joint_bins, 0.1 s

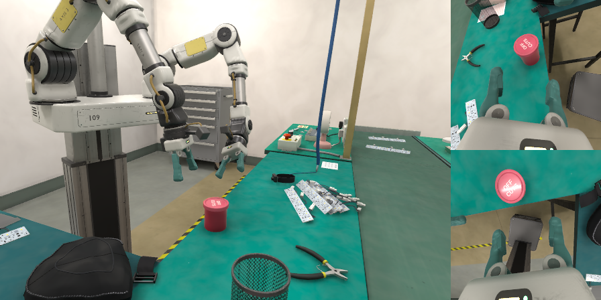R joints -20 39 4 112 -3 16 2, 445 -4 158, 20 11 -97, 42 -91 -2, 72. L joints 41 60 21 113 78 37 -20, 454 158 123, 40 -71 -58, -88 -12 -46, 72. Torso joints 807. Camera 981 -436 403, -65 71 -26, 73 68 4

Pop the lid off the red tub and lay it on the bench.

126 131 128 128 127 123 128 255 129 139 129 123 132 132 132 255 128
